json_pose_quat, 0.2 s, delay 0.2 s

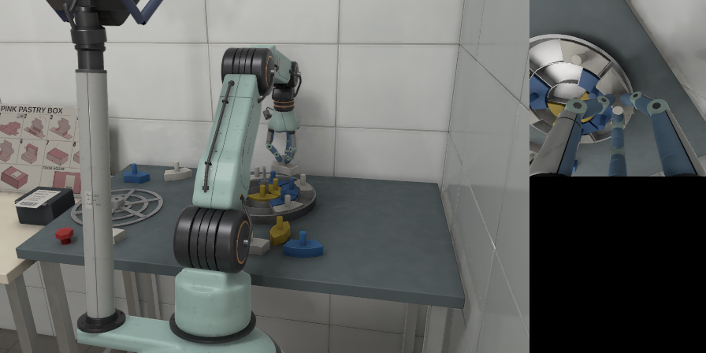R 572 -11 95, 0 0 -100, 31 -95 0, 9, tips 0 -12 146, 11 6 146, -11 6 147. Base. Camera -802 -294 600, 90 23 -37, 23 -97 -2
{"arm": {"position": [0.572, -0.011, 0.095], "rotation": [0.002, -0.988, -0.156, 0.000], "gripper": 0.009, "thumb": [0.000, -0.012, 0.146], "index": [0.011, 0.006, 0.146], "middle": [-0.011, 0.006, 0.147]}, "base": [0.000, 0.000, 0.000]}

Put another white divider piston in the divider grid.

{"arm": {"position": [0.573, -0.009, 0.080], "rotation": [0.001, -0.988, -0.156, -0.004], "gripper": 0.000, "thumb": [0.000, 0.000, 0.139], "index": [-0.004, -0.002, 0.137], "middle": [0.005, -0.003, 0.136]}}
